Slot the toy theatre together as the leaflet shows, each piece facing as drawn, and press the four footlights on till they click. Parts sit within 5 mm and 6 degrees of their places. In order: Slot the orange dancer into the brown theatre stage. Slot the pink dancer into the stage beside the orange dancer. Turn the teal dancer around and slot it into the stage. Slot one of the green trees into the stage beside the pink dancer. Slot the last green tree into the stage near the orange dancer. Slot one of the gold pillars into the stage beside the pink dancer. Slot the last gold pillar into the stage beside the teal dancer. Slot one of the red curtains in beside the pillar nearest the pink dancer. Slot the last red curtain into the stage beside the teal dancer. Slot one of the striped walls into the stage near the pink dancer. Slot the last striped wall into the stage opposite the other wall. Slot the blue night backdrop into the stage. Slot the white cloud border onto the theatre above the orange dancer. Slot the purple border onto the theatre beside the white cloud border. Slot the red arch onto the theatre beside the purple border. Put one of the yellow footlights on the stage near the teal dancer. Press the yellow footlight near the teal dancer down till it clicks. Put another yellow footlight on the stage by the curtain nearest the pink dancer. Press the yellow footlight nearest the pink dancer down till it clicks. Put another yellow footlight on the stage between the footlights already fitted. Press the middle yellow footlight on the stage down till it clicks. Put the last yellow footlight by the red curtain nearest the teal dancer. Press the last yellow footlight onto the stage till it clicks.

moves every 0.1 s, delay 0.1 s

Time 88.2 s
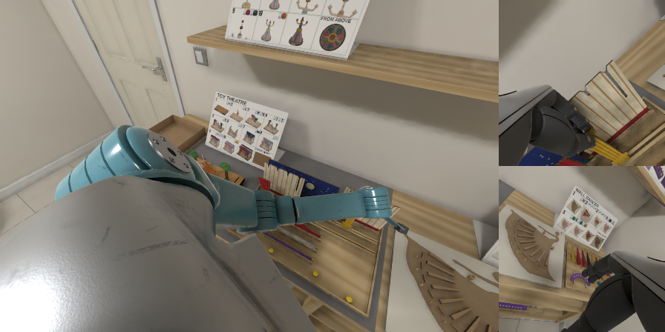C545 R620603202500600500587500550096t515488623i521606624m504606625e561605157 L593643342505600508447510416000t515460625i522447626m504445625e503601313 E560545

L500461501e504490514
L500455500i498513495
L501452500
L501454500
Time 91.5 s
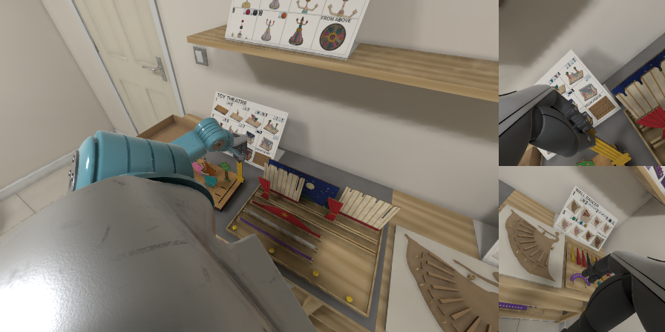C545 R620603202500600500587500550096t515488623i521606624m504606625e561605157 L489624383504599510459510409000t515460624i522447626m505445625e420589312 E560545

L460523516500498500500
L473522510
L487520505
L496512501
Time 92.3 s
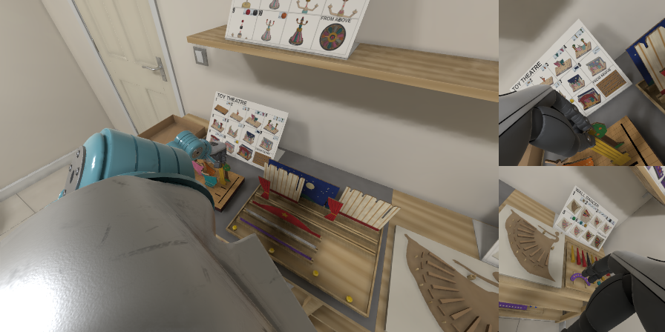C545 R620603202500600500587500550096t515488623i521606624m504606625e561605157 L472638390504599510461511408000t515460624i522447626m505445625e416587306 E560545

L500511497
L500512498
L500511499500501500500
L500510500
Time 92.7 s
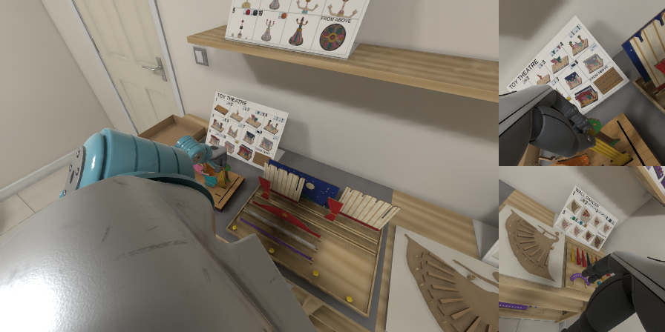C545 R620603202500600500587500550096t515488623i521606624m504606625e561605157 L472642389504599510461511409000t515460624i522447626m505445625e417588305 E560545

L500510500
L500513501499501500500
L500513502499502500500
L500508502
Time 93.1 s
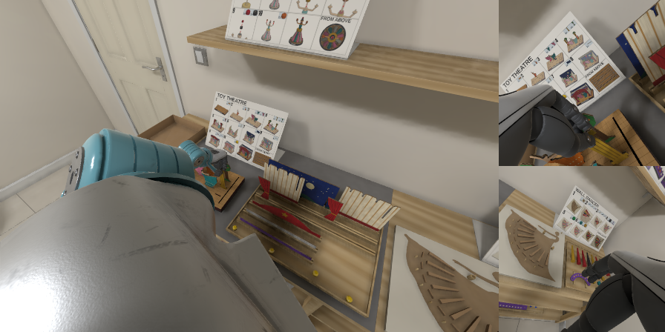C545 R620603202500600500587500550096t515488623i521606624m504606625e561605157 L472647389504600509459510409000t515460624i522447626m505445625e417589305 E560545

L500503500
hold
hold
Lt503485495i498510496m500505498
Lt501495499i499503499m500502500
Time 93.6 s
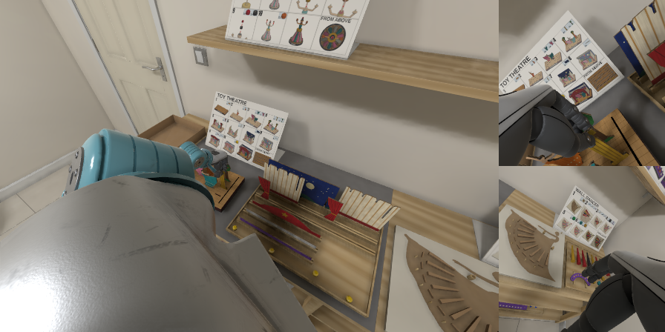C545 R620603202500600500587500550096t515488623i521606624m504606625e561605157 L472648390504599509459510410000t515460624i522447626m505445625e418589306 E560545

Lt500501500i500499500m500499500
Lt500501500i501499500m500499500
Lt500502500i501498500m500498500
L500498500t500502500i500498500m500497500
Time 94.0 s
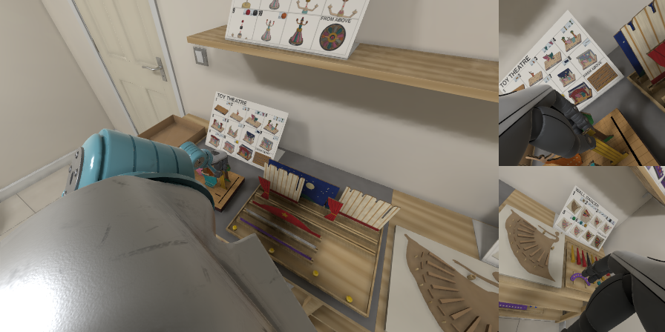C545 R620603202500600500587500550096t515488623i521606624m504606625e561605157 L472648390504600509459510409002t515462625i522445626m505444625e418589306 E560545

L500487500t501505499i500493499m500494499
L502477499500501500500m500495500
L514477495501502500500t500504500i500496500m500498501
L527482492501502499500
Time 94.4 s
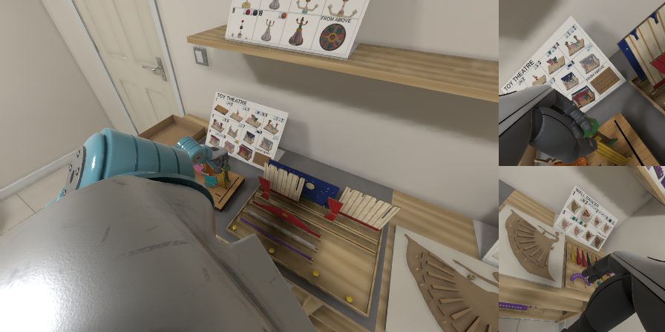C545 R620603202500600500587500550096t515488623i521606624m504606625e561605157 L473642389504599509458510410012t516466624i522439625m505438625e416587306 E560545

L539490488502503499500i499500500m500501500
L547498485503504498500
L550502484503504498500
L549502485503504498500
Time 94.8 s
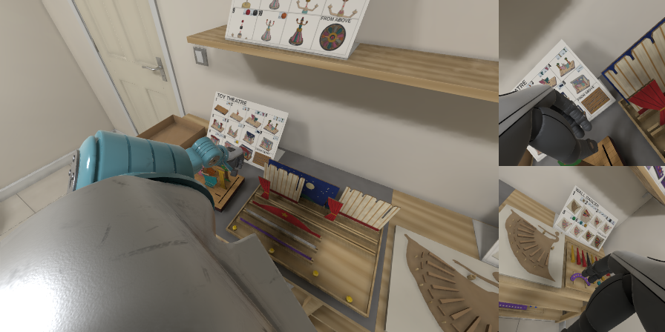C545 R620603202500600500587500550096t515488623i521606624m504606625e561605157 L490639384506599513454514412013t515468625i521439625m505439625e421592307 E560545

L548501485503504498500
L546501486503504498500
L537501488502503498500
L526501491502502499500
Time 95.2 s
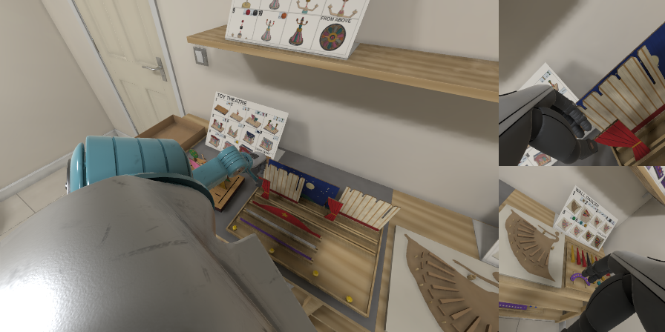C545 R620603202500600500587500550096t515488623i521606624m504606625e561605157 L511639378510598517449519416013t515468625i521439625m505439625e433601307 E560545

L514500496
L505500499
hold
hold
hold
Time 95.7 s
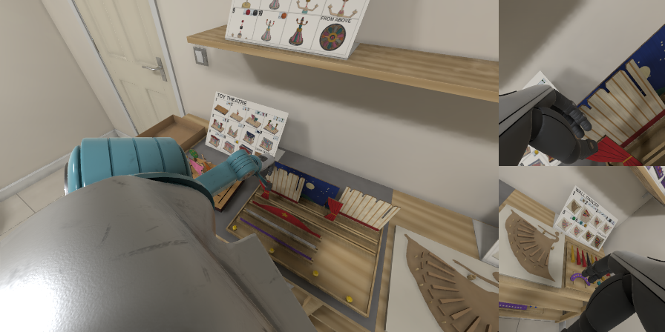C545 R620603202500600500587500550096t515488623i521606624m504606625e561605157 L516639376510598518449521417013t515468625i521439625m505439625e438604307 E560545

hold
L499510501500501500500
L499519503
L499522502
L500518501t500496500i500502500m499503500
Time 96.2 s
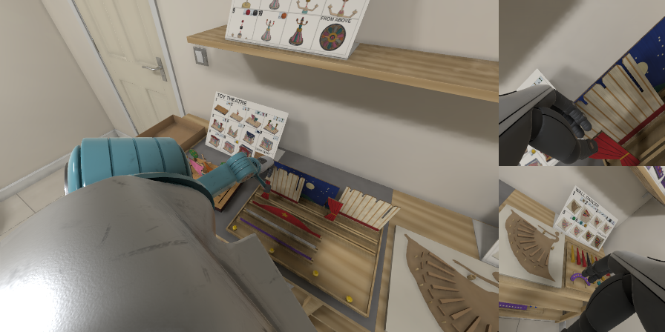C545 R620603202500600500587500550096t515488623i521606624m504606625e561605157 L516644377510598517448520417013t515468625i521439625m505439625e438604306 E560545

L500511500498500501500t500494500i500505500m499505500
L500503500496500502500t500494500m500505500
L501500501496500502500t500494500i500505500m500505500
L501499501496500503500t500494500i500505500m500505500
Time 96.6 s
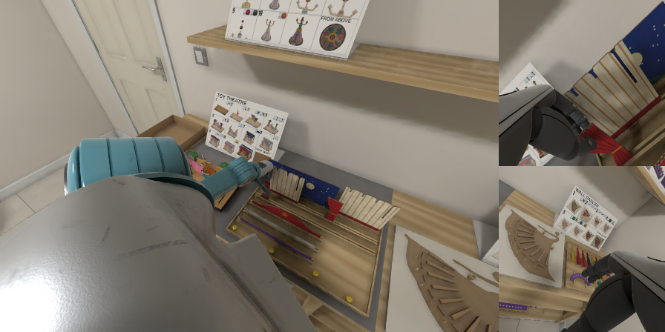C545 R620603202500600500587500550096t515488623i521606624m504606625e561605157 L515649377509599515448517417005t515463625i521443625m504443625e439605306 E560545

L501500501496500503500t500498500i500505500m500501500
L500499501496500502500t500495498i500502499m500502499
L500493501t501488495i500506497m501504497
L500487500499500501500t502481493i499509496m501506497
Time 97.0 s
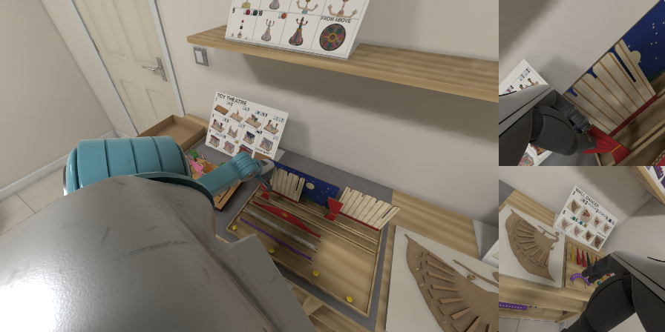C545 R620603202500600500587500550096t515488623i521606624m504606625e561605157 L516648377505599509447510416001t515462625i521446626m504445626e440604310 E560545

L500482500t502479492i499511495m501507497
L500479500t502481492
L500475500i499512495e496493510
L500472500
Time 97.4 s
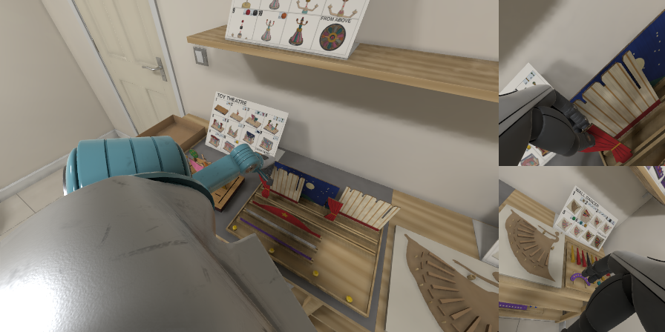C545 R620603202500600500587500550096t515488623i521606624m504606625e561605157 L516641377505600508447509416000t515459624i521446625m505445626e440602312 E560545

L500475500
L501481500
L500489501
hold
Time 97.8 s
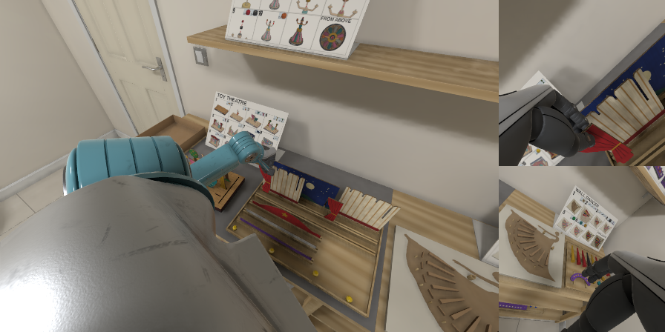C545 R620603202500600500587500550096t515488623i521606624m504606625e561605157 L516631377505600508447509416000t515459624i521446625m505446626e439600316 E560545

L500500500
hold
L500499500
L500495500
L500490500
